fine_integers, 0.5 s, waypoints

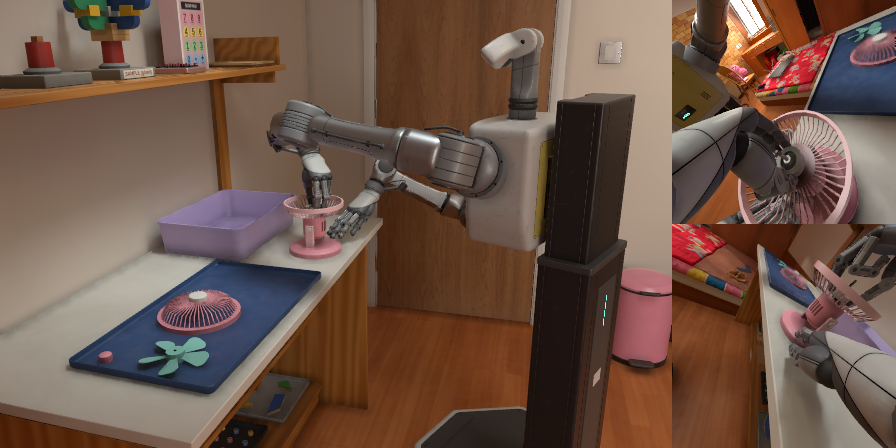R 573 -41 1, 2 6 -100, 10 99 6, 39, tips 30 105 101, 29 155 104, 5 165 111, -19 157 105. L 604 132 139, 0 3 -100, 94 -33 -1, 35, tips 14 -25 134, 26 -77 135, 7 -75 135, -11 -47 60. Base. Camera -539 1296 594, 64 -70 -30, -74 -67 -3
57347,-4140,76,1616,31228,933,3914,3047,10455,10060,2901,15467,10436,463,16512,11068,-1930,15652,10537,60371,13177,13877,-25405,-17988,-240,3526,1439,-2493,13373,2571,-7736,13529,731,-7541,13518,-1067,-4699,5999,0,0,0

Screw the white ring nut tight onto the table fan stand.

57301,-4212,-610,1618,31369,65,2430,3041,10385,10114,2904,15468,10433,437,15443,12138,-1865,15593,10565,60259,13386,13799,-31175,-1789,-472,2071,1321,-3800,13097,2387,-6702,13327,731,-7091,13425,-1066,-4706,6001,1,2,3
